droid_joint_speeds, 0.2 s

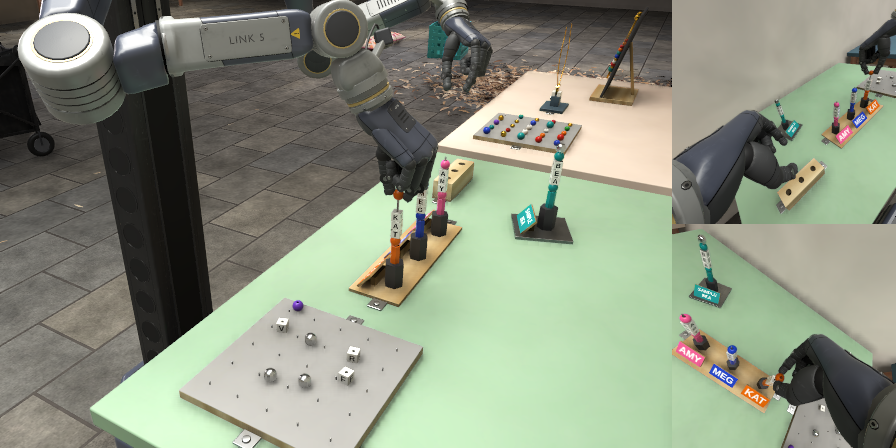R joints 43 56 -85 90 45 -67 44, 523 -114 155, -19 15 -97, 98 11 -18, 3, tips 15 34 125, 15 61 126, 6 43 73, -10 40 65, -22 39 59. L joints 68 24 -35 95 62 -92 -30, 451 302 205, 1 -41 -91, -93 33 -15, 18, tips 15 -23 124, 15 -71 126, 6 -43 74, -10 -40 66, -21 -39 59. Torso joints 704. Base. Camera 824 -792 487, -45 76 -47, 86 51 0

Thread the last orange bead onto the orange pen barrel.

[0.00, -0.06, -0.04, -0.06, -0.05, 0.07, -0.02, 0.99, 0.000, 0.000, 0.000, 0.000, 0.000, 0.000, 0.000, 0.000, 0.000, 0.000, 0.000, 0.000, 0.000, 0.000, 0.000, 0.00, 0.00, 0.00, 0.00, 0.00, 0.00, 0.00, 0.81, 0.000, 0.000, 0.000, 0.000, 0.000, 0.000, 0.000, 0.000, 0.000, 0.000, 0.000, 0.000, 0.000, 0.000, 0.000, 0.000, 0.000, 0.000, 0.00]
